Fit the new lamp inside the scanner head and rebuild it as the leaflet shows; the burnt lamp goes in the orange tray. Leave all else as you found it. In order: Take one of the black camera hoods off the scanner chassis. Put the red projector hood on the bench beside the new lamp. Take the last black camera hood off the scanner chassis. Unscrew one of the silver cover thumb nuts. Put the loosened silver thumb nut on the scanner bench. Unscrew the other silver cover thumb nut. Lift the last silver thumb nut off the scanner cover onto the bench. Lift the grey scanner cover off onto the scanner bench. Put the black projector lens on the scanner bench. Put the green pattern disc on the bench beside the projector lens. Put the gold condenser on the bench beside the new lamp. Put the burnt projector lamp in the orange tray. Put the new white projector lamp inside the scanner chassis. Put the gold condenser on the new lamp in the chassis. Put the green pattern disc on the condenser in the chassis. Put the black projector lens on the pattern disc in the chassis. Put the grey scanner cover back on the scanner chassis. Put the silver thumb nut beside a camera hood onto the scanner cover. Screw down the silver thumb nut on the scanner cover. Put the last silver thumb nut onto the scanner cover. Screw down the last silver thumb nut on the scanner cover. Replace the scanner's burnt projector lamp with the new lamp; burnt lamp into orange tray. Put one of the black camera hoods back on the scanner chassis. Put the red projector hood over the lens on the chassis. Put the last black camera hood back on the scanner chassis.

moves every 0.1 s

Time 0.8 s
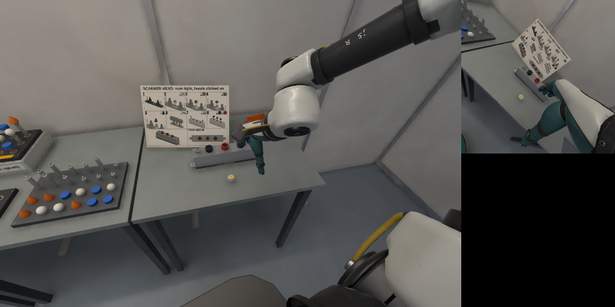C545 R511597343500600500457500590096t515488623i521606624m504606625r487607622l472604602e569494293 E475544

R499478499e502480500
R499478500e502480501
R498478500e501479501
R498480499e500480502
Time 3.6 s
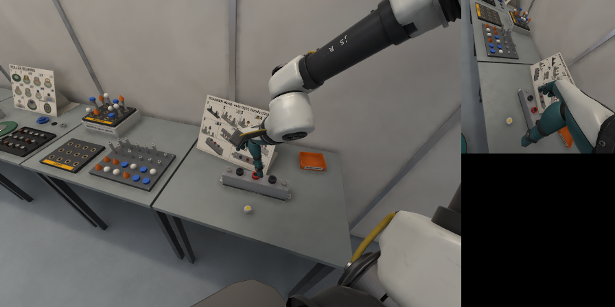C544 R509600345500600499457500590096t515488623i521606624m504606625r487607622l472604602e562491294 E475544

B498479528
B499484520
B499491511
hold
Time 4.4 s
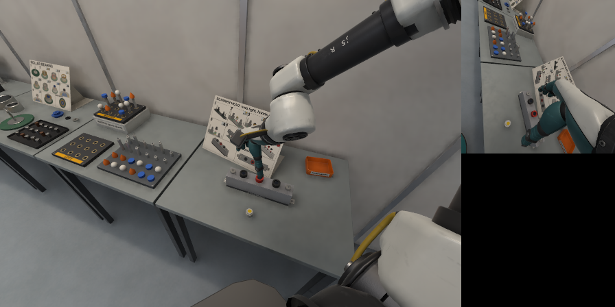C544 R510600345500600500457500590096t515488623i521606624m504606625r487607622l472604602e565492296 E475544

hold
hold
hold
hold
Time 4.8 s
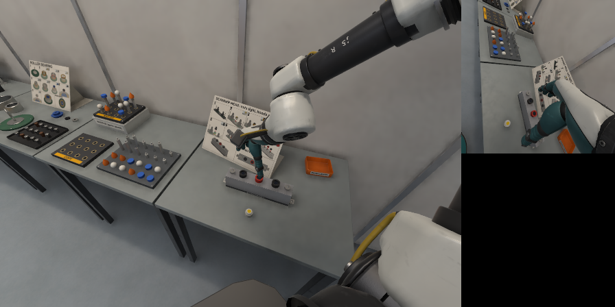C544 R510600345500600500457500590096t515488623i521606624m504606625r487607622l472604602e564492296 E475544

E494504
E474515
E450529
E437536
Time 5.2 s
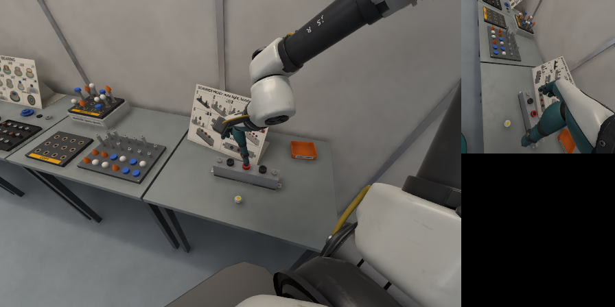C548 R495598347500600500446500584096t515488623i521606624m504606625r487607622l472604602e555491305 E467548

E446531
hold
hold
hold
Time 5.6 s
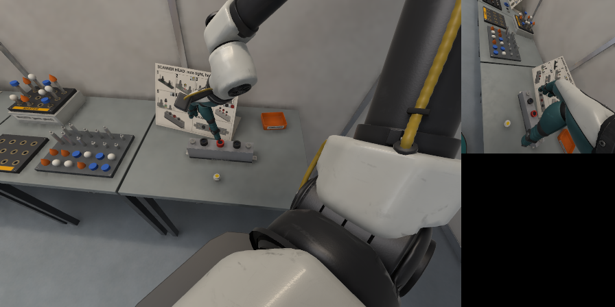C553 R478597346500600500434500575096t515488623i521606624m504606625r487607622l472604602e543489313 E459553

hold
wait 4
Ri501500500r500492501l500499501
Ri502500500m501500500r500462496l502480507
Rm502500500r502438471l505448498
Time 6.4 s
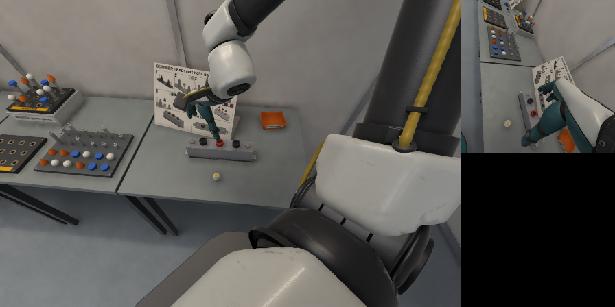C553 R477597346500600500434500575096t515488623i523605624m505606625r487579621l473590608e543489314 E459553

Ri502500500m502500500r502448450l507438471
Rr503476452l505461452
Rl502488465
Rl500501484
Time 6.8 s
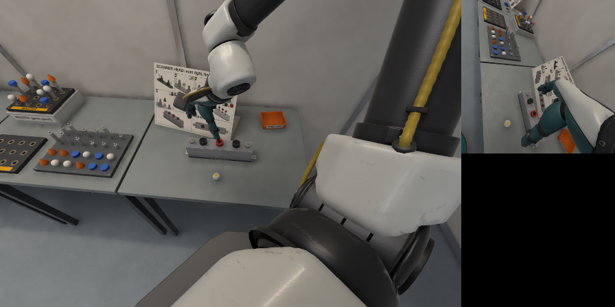C553 R477597346500600500434500575096t515488623i524605624m506606625r490540567l479538564e543489314 E459553

hold
Rr500500499l500501497
R498500497499501501500
R495500495496503504500
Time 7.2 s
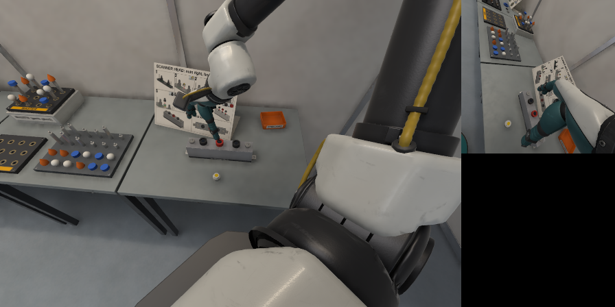C553 R477597346499600498435500576096t515488623i524605624m506606625r490540566l478539560e543489314 E459553

R492500492493505507500
R490499490491507509500
R487498487488509512500
R484497485485511515500
